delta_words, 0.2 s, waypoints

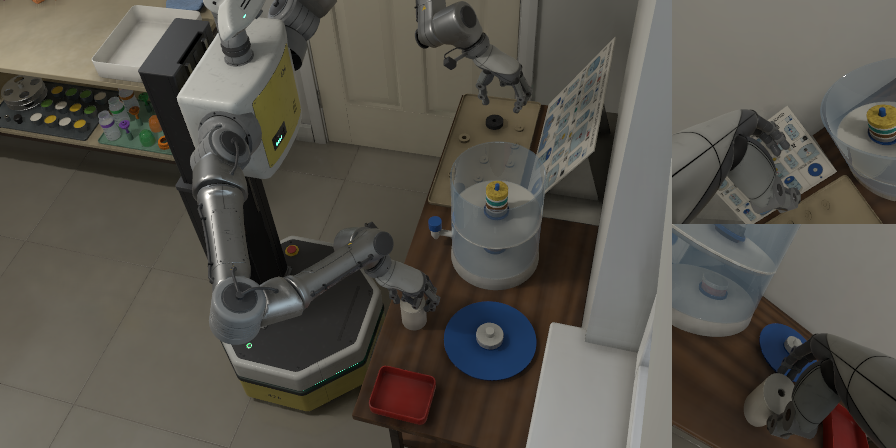R -23 1541 1033, 2 100 -1, 95 -2 -32, 57, tips 12 12 134, 26 85 136, 7 85 135, -11 46 60. L 220 1285 1397, 0 100 0, -95 0 32, 57, tips 13 -15 134, 26 -88 135, 7 -87 135, -11 -44 71. Base. Camera 2382, -10 76 64, 99 13 0

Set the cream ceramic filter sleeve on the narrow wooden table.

R right 2 up 43 near 4 tipaway 0 open 12t499495500i500508500m500507500r500499506 L left 11 near 57 tipnear 1 close 1t500500500i500500500r500500500 B500500500
